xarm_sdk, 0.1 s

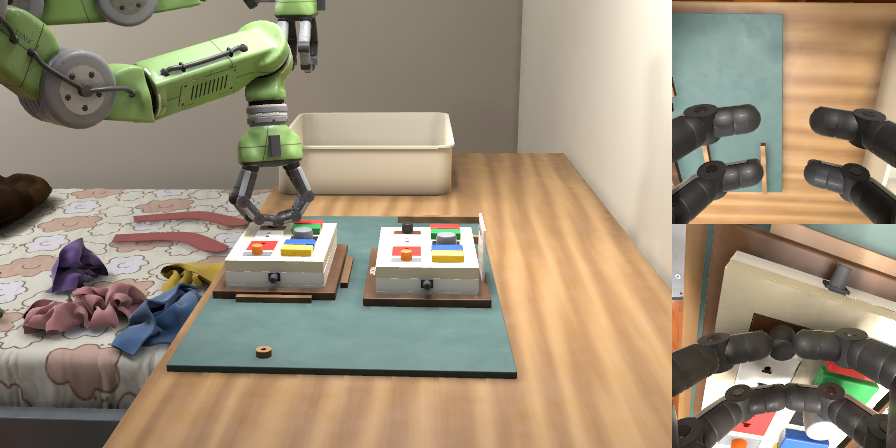R 456 114 65, 6 -17 -98, 96 29 1, 10, tips 18 -13 131, 18 13 129, -18 6 130, -18 -5 130. L 473 386 259, 0 0 -100, 6 100 0, 26, tips 18 21 131, 18 -21 131, -18 -20 130, -18 21 131. Base. Camera 610 -1187 430, -5 96 -27, 100 4 -2
right.set_servo_cartesian([456.1, 113.8, 64.8, 179.6, 10.2, 106.9])
right.set_gripper_position(68)
right.move_thumb(17.9, -13.4, 130.6)
right.move_index(18.4, 12.7, 129.4)
right.move_middle(-18.4, 5.5, 130.5)
right.move_ring(-18.4, -5.2, 130.0)
left.set_servo_cartesian([473.2, 385.7, 259.5, -180.0, 0.3, 176.7])
left.set_gripper_position(177)
left.move_thumb(18.0, 21.3, 131.1)
left.move_index(18.4, -21.0, 130.9)
left.move_middle(-18.4, -19.9, 130.2)
left.move_ring(-18.4, 20.6, 130.7)
base.move(0.0, 0.0, 0.0)

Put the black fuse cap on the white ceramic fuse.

right.set_servo_cartesian([456.0, 112.9, 63.0, 179.7, 10.3, 106.7])
right.set_gripper_position(0)
right.move_thumb(17.9, -7.4, 127.6)
right.move_index(18.4, 6.7, 127.4)
right.move_middle(-18.4, -2.5, 126.5)
right.move_ring(-18.4, 2.8, 126.0)
left.set_servo_cartesian([473.6, 385.8, 259.2, -179.9, 0.3, 176.8])
left.set_gripper_position(179)
left.move_index(18.4, -20.8, 131.3)
left.move_middle(-18.4, -19.8, 130.2)
left.move_ring(-18.4, 20.8, 130.8)
base.move(0.1, 0.0, 0.0)
